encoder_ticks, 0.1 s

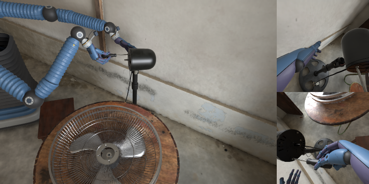R joints 68 38 -20 101 32 -106 152, 914 -416 838, 81 29 -50, -18 -69 -70, 16, tips 15 25 144, 24 54 142, 6 60 143, -9 35 58. L joints 106 -14 -91 25 107 -42 72, 1046 -357 763, -11 -87 -49, -88 -15 45, 5, tips 62 -120 84, 26 -137 132, -5 -143 138, -21 -132 135. Torso joints 125. Camera 765 -1476 1616, 23 65 -73, 96 -29 5
2821,2481,1819,3198,2407,840,3783,16,15,25,144,24,54,142,6,60,143,-9,35,58,3250,1893,1012,2327,3266,1575,2862,5,62,-120,84,26,-137,132,-5,-143,138,-21,-132,135,125

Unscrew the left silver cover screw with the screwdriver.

2852,2493,1754,3199,2346,815,3748,2,18,51,142,22,44,139,6,44,134,-9,35,59,3250,1892,1013,2326,3266,1575,2862,5,62,-121,84,26,-137,132,-5,-143,138,-21,-133,135,125
